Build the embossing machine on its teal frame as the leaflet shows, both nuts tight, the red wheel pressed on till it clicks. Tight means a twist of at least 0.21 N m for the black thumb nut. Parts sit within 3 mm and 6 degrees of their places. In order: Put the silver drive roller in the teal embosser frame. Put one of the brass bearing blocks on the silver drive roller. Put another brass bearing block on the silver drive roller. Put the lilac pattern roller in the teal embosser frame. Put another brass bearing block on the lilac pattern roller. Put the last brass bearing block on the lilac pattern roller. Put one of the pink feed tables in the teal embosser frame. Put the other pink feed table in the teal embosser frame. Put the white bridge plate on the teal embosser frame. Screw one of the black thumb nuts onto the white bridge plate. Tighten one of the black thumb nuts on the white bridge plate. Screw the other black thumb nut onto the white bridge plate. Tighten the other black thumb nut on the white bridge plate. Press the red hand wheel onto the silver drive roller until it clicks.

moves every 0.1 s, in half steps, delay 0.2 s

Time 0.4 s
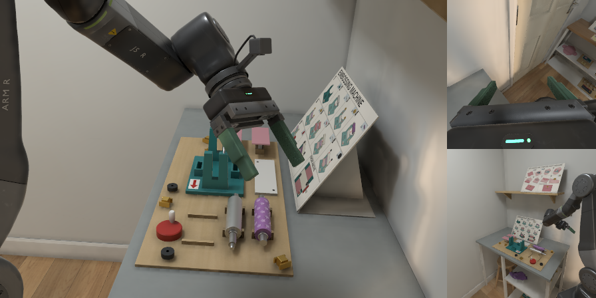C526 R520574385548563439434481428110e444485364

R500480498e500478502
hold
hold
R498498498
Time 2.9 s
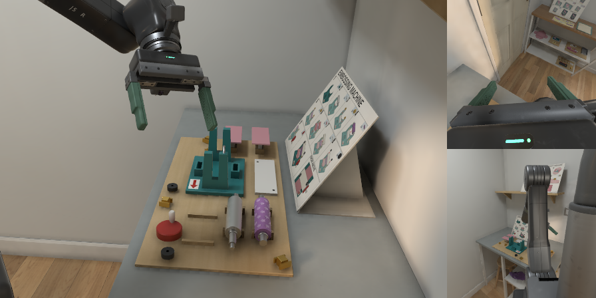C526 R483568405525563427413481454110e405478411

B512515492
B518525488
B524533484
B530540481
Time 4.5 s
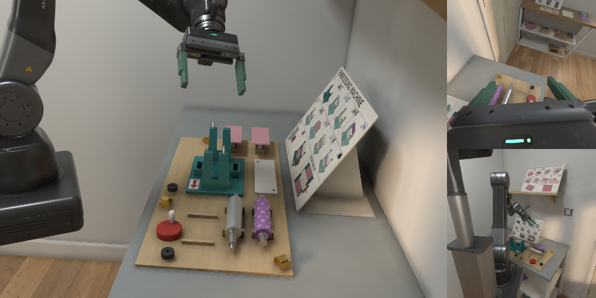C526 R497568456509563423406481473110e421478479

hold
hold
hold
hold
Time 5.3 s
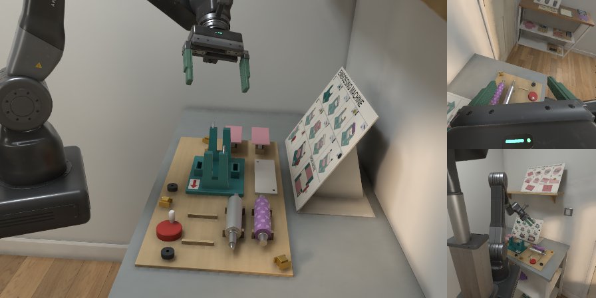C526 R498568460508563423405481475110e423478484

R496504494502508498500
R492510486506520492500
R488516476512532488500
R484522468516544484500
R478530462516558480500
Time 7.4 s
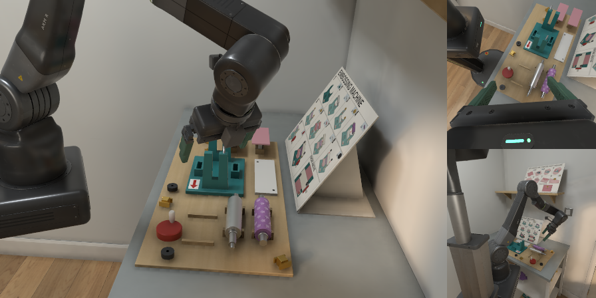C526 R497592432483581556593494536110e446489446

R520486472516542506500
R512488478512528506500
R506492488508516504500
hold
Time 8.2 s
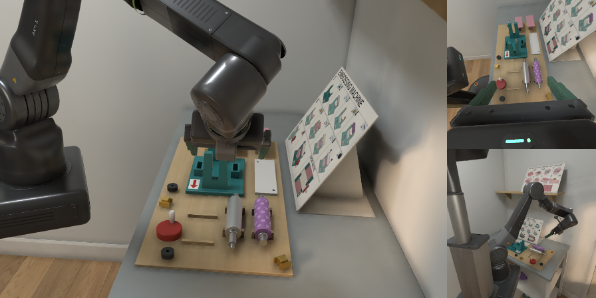C526 R503588424504571571600500494110e445492435

R496498502
hold
hold
hold
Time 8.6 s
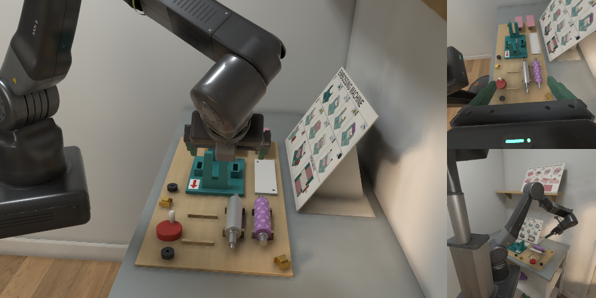C526 R503588424504571571600500494110e445492435

R502526518494502500460
R504554538488502500460
R506570550484500500460
R508576552482500500500
R508580554482500502460
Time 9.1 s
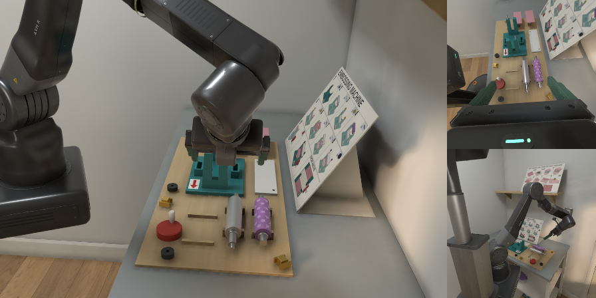C526 R504594428505573568600500493110e446492437

R508580554482500502476
R508578554482500500500
R508578554482500500500
R508578554482502500500
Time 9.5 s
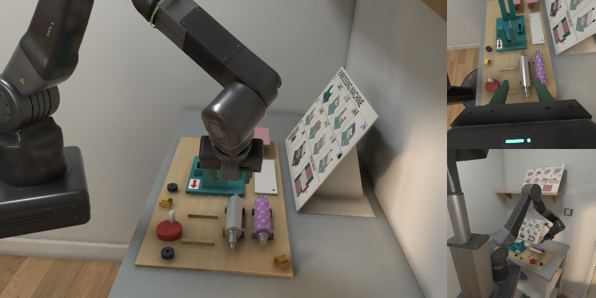C526 R506612439503582558600501493054e453494443

R506574552484502500500
R504556540488500500500
R502538526492500500500
R500522516494500500500
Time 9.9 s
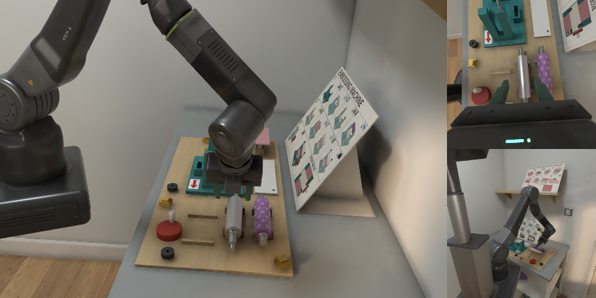C526 R508629451503588547600500493054e461499450

R498512510
R500504506498500498500
R498502504
R498500502
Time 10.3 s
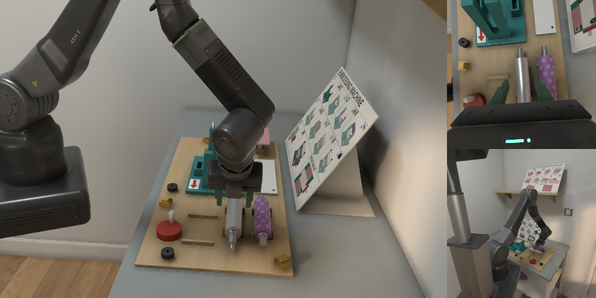C526 R509635455503590543600500493054e465502453

hold
hold
hold
hold
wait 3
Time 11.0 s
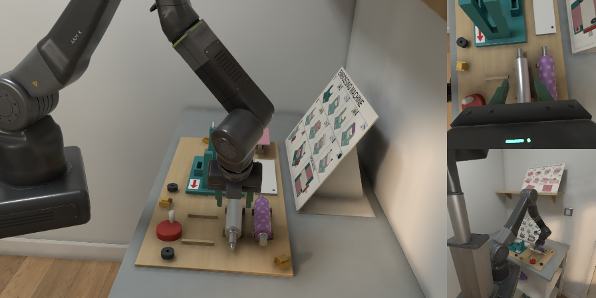C526 R509636455503591542600499493054e465502454

hold
R498496502
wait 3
R498522514
R500546524500500502500
R502546522
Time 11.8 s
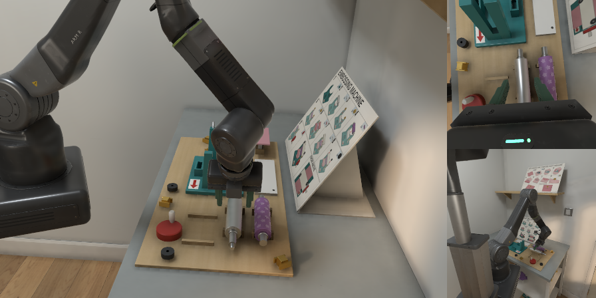C526 R509636455503591542600499493054e465502454

R502534516
R498520512
R496510508
hold
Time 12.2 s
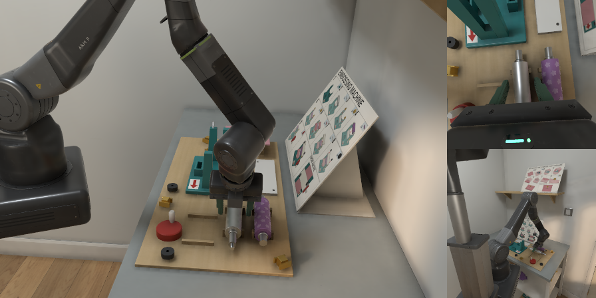C526 R510645460502591542600501493054e471508455

R498500500
hold
hold
R498498502500500500460
R498498502500500500460
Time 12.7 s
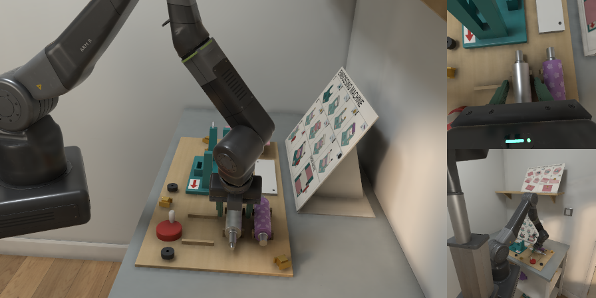C526 R510646460503591542600501493054e472509455

R498500500498500500460
hold
R496498502500500500463
hold
hold
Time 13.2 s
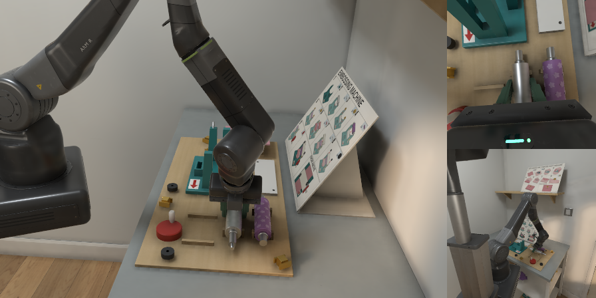C526 R510647460502591542600501493035e472509456

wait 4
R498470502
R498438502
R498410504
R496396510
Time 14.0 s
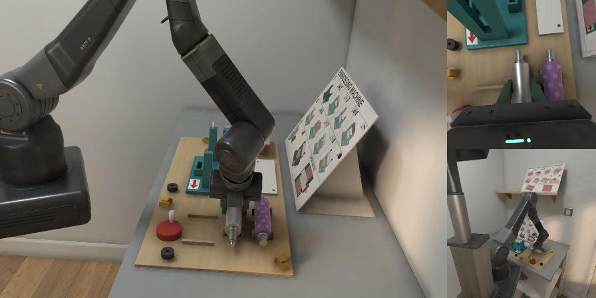C526 R510643461502591542600501493035e471507456

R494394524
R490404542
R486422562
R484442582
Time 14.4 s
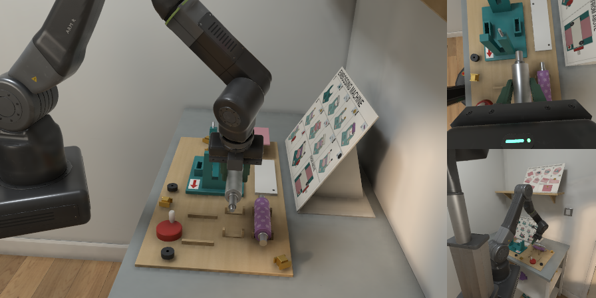C526 R509621464503591542600501493027e457494460

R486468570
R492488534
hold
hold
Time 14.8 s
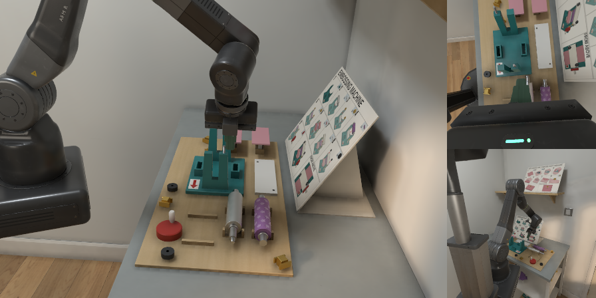C526 R506611479502591541600501493000e446486469

hold
R500520482496500500540
R504544462490500500540
R506558448486500500540
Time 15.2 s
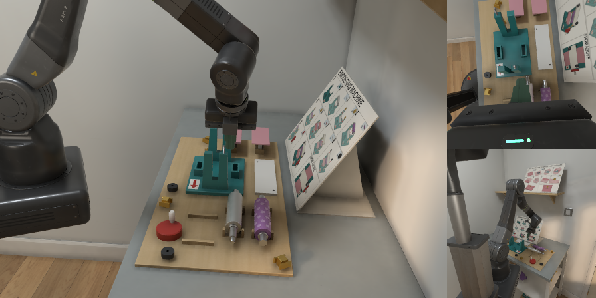C526 R506611478502591541600501493000e446486469

R508564444486500500540
R508566442486500500537
R506562444486500500500
R504546458488500500500
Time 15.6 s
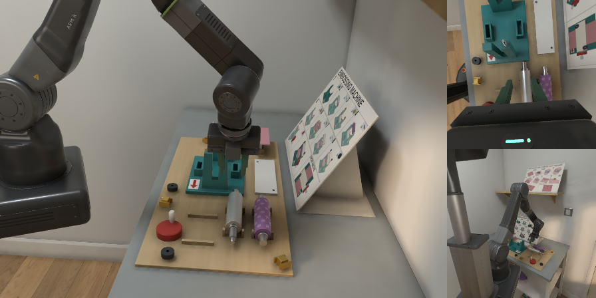C526 R508625467502595533600501493049e454492466

R502530472492500500500
R500516484494500500500
R500508492
R498504496
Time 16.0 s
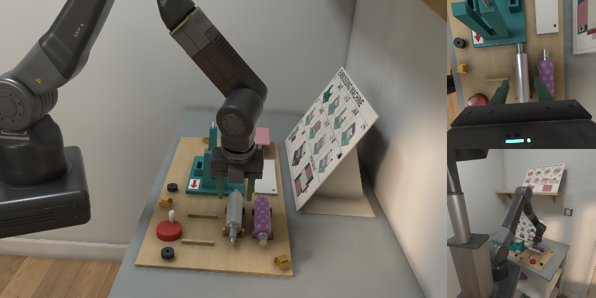C526 R510634458501597526600501493054e462498463

hold
R498500500
hold
hold
hold
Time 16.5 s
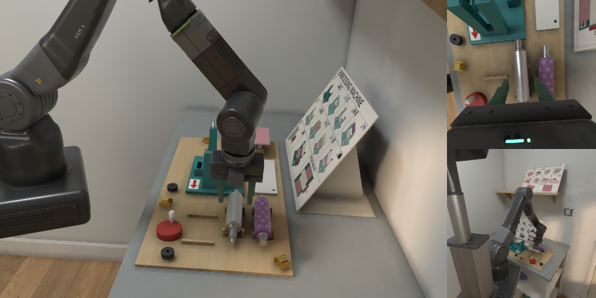C526 R510635457501597525600500493054e463499462

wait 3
R496524508498500498500
R496550514
R498550514
R498536508
R496522506
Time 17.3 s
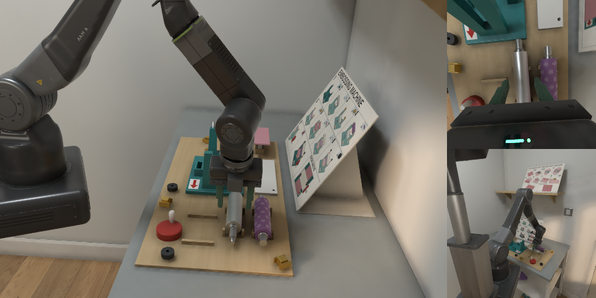C526 R510641459502597524600500493054e467502463

R498512504
R498504502
hold
hold
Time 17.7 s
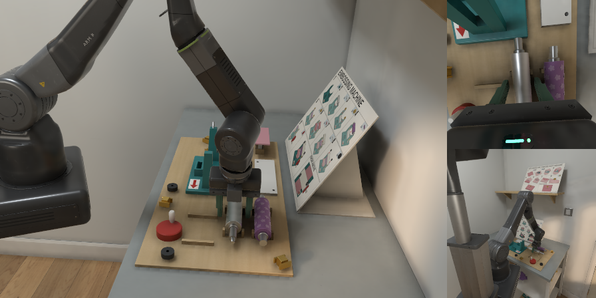C526 R510647460502597524600500493054e471506464

hold
R498498500498500500460
R498498500498500500460
R498498502500500500460
hold
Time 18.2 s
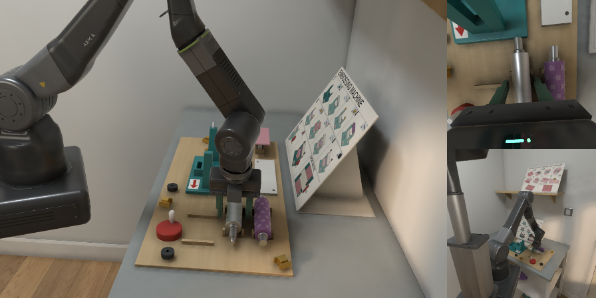C526 R510647460502597523600500493054e471506464

hold
hold
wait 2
R496500500500500500464
hold
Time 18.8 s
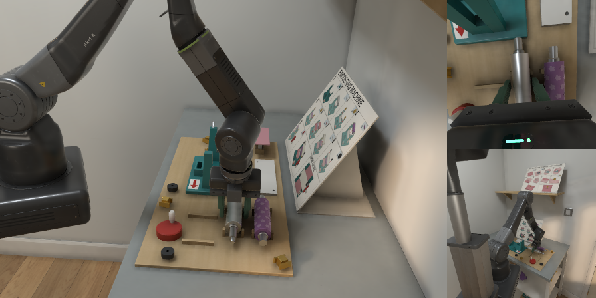C526 R510647460502597523600500493036e471506464

hold
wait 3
R496472504
R496442506
R494414516
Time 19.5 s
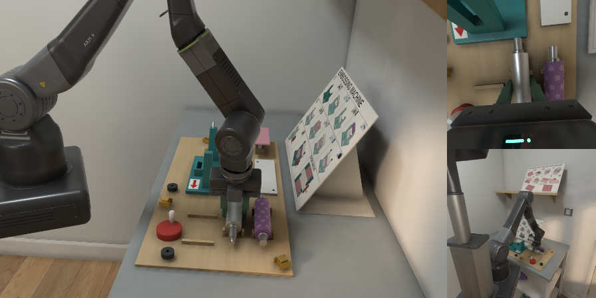C526 R510646460502597523600500493035e471506464

R494400524
R494394528
R492398532
R490404542
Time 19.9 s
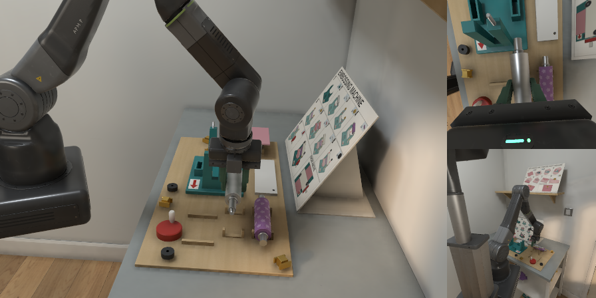C526 R509628464502597523600500493035e459495467

R486414552
R482434570
R480456586
R480484596
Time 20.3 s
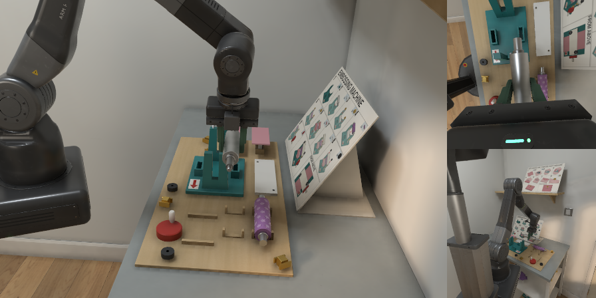C526 R507608474502597523600500493035e443485472

R478508596
R478526594
R480534588
R484530568
